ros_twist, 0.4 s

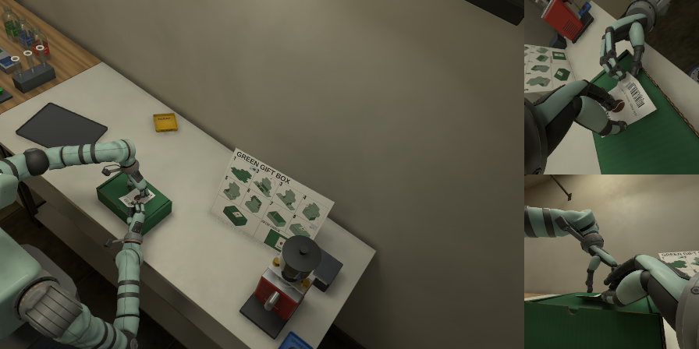R 484 -27 966, 47 84 -28, 70 -16 70, 10, tips 9 28 104, 17 50 105, 3 51 105. L 540 15 955, -3 22 -97, -17 96 23, 31, tips 13 -17 105, 18 -60 105, 4 -61 105. Base. Camera -90 -716 2316, 59 24 -77, 58 -79 19

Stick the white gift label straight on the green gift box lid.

right_twist: {linear: {x: -0.055, y: 0.006, z: 0.009}, angular: {x: 0.00, y: 0.00, z: 0.00}}
right_gripper: {position: 0.018}
right_thumb: {thumb_x: 0.004, thumb_y: -0.003, thumb_z: 0.000}
right_index: {index_x: 0.000, index_y: 0.000, index_z: 0.000}
right_middle: {middle_x: 0.000, middle_y: 0.000, middle_z: 0.000}
left_twist: {linear: {x: -0.002, y: 0.000, z: 0.001}, angular: {x: 0.00, y: 0.00, z: 0.00}}
left_gripper: {position: 0.037}
left_thumb: {thumb_x: 0.000, thumb_y: 0.000, thumb_z: 0.000}
left_index: {index_x: 0.000, index_y: -0.003, index_z: 0.000}
left_middle: {middle_x: 0.000, middle_y: 0.000, middle_z: 0.000}
cmd_vel: {linear: {x: 0.000, y: 0.000}, angular: {z: 0.000}}
